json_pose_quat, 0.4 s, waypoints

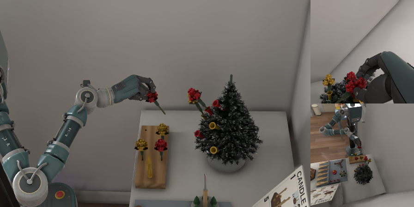R 573 -146 345, 71 10 -70, 66 26 70, 19, tips 15 31 124, 24 64 125, 6 65 125, -10 42 57, -22 41 51. Camera 466 -1380 1530, 7 70 -71, 98 -17 -6
{"arm": {"position": [0.573, -0.146, 0.345], "rotation": [0.276, 0.547, 0.743, 0.270], "gripper": 0.019, "thumb": [0.015, 0.031, 0.124], "index": [0.024, 0.064, 0.125], "middle": [0.006, 0.065, 0.125], "ring": [-0.010, 0.042, 0.057], "little": [-0.022, 0.041, 0.051]}}

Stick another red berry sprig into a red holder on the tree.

{"arm": {"position": [0.646, -0.184, 0.410], "rotation": [0.350, 0.520, 0.713, 0.316], "gripper": 0.004, "thumb": [0.015, 0.041, 0.121], "index": [0.023, 0.059, 0.124], "middle": [0.006, 0.060, 0.123], "ring": [-0.011, 0.042, 0.056], "little": [-0.022, 0.042, 0.051]}}
